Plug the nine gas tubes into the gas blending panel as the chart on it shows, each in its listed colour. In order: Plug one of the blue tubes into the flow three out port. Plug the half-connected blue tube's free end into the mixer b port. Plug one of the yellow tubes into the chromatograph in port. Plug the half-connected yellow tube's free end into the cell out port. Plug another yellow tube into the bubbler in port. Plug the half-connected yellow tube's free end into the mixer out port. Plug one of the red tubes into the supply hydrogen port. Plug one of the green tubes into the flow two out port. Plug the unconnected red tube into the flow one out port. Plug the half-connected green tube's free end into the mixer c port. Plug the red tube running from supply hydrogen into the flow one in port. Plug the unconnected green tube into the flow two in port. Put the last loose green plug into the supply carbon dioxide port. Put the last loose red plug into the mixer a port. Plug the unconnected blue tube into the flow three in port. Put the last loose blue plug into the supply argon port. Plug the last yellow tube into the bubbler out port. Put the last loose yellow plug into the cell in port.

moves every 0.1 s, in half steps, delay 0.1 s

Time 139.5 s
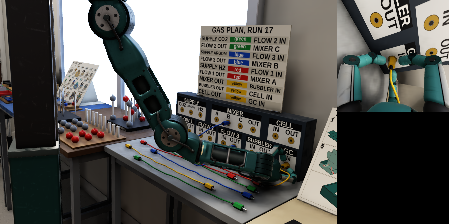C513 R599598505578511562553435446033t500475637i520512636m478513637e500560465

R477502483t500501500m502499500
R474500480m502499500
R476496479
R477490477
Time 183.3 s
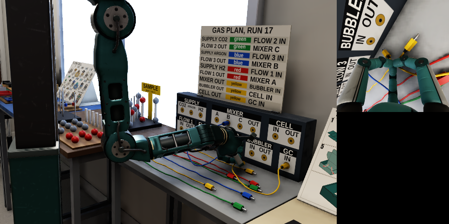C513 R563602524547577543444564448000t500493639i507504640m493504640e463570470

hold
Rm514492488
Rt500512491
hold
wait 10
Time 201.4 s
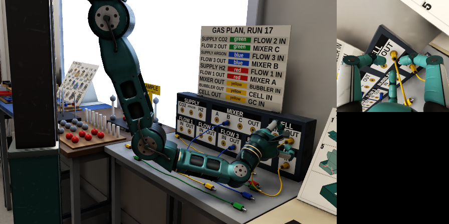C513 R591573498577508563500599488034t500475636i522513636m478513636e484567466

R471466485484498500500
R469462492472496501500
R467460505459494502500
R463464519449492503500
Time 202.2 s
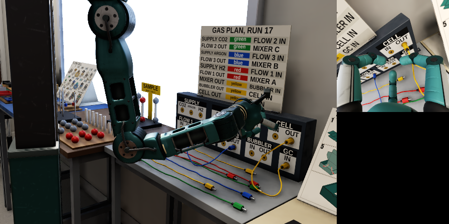C513 R576562504571549551499573431034t500475636i522513636m478513636e473569468

R465528539437492505500
R471540534437492505500
R477548528437492505500
R479550527439492506500
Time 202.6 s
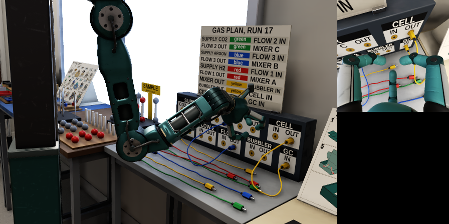C513 R569571511567570526502533406034t500475636i522513636m478513636e474569471

R480552526439492506500
R480554526437490505500
R483556523437490505500
R489558521443492505500
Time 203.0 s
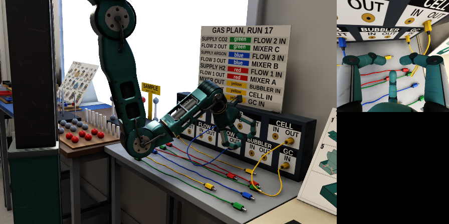C513 R565583516563578495509487401034t500475636i522513636m478513636e478568477

R501558513460496503500
R510554505479498503500
R507534499491498502500
hold
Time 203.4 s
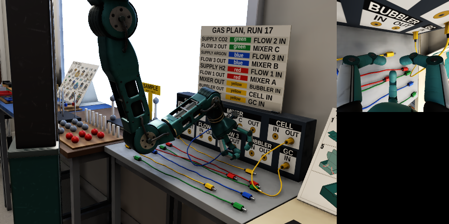C513 R566594517561577481511467406034t500475636i522513636m478513636e479567480

hold
hold
R511512498
R524524494
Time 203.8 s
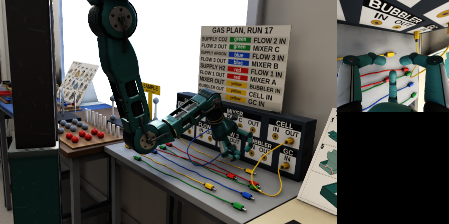C513 R566595517562577481512468406034t500475636i522513636m478513636e479567480

R532532491
R533538489501502499500
R527538492
R522534494
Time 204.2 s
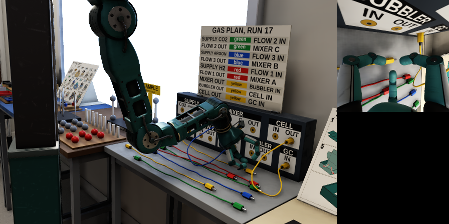C513 R573603515561577481510468406034t500475636i522513636m478513636e482567480

R514526495
R510518496
R504510499
hold
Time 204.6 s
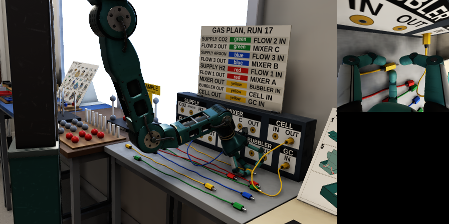C513 R576607514562576481510468406034t500475636i522513636m478513636e483566480

hold
Rt500503500i498499500m502499500
Rt500506500i496498500m504498500
hold
Ri496498500m504498500
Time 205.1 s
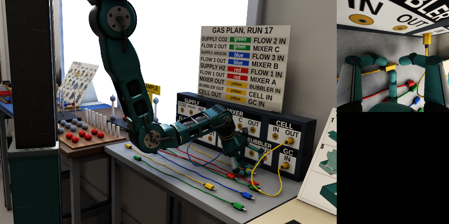C513 R575607514561577481511468406027t500480636i519511636m481511636e483566480

Rt500503500i496498500m504498500
R501500501i496498500m504498500
Rt500503500i496498500m504498500
Rt500504500i496498500m499500500
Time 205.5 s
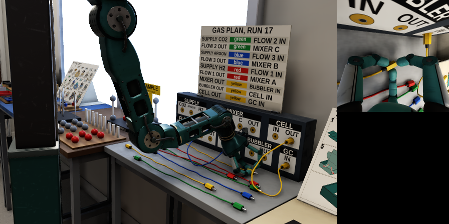C513 R575607514561577481511468406019t500482636i515509636m484509637e483566480

Ri496498500
Rt500504500i496498500
Rt500504500i496498500
Rt500505500
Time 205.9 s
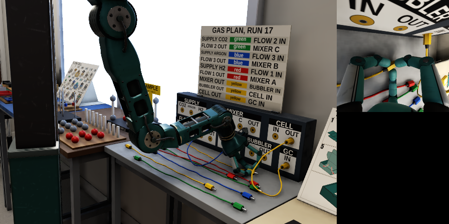C513 R576607514562576481511468406015t500486637i511506637m483510637e483566480

Rt500501498i498499498m503498498
Rt500502497i496498496m507496496
Rt500504495i493496494m510494493
Rm509495494
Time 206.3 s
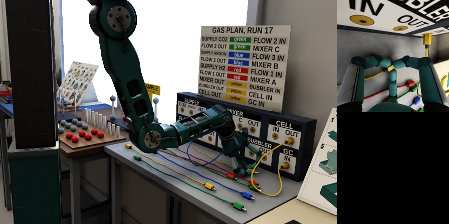C513 R576607514562576481511468406011t500486636i507504633m483510636e483566480

R500498500t500505497i499499500m507496496
R500492500i502501503
R500484500
R500476500t500505496
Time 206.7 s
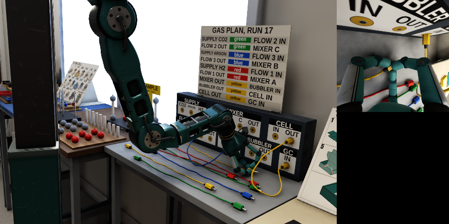C513 R575605514562576481511468406010t500486637i506503633m484509636e483566480

R500474500
R500484500
hold
hold
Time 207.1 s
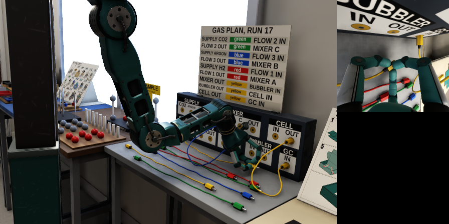C513 R575602514562576481510468406011t500486637i507504634m484509637e484566480

R499480499499490499500
R497462500500478497500
R490456501502462496500m506495495
R481460503502450493500t500506496i500499500m507494495
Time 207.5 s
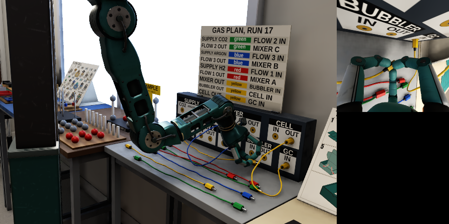C513 R575595515565575492525468409011t500486637i507504634m484509637e483567479

R474466507502444493500i499499500m508494495
R468472512502442493500t500507495i498498499m508493494
R468482521502442493500i498498499m509493494
R473494530502442493500i498498499m509493493
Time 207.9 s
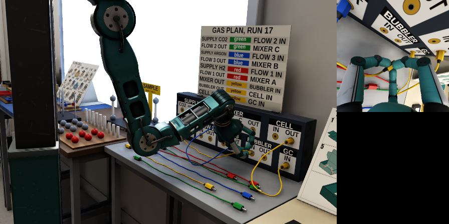C513 R568589518567571522559467427011t500486637i507504634m484509637e481567475

R488510532502442493500i498498499m509493493
R505522533502442493500m509493493
R516530534502444493500i499499500m509493493
R525532531503450495500t500508494i499499500m509492493
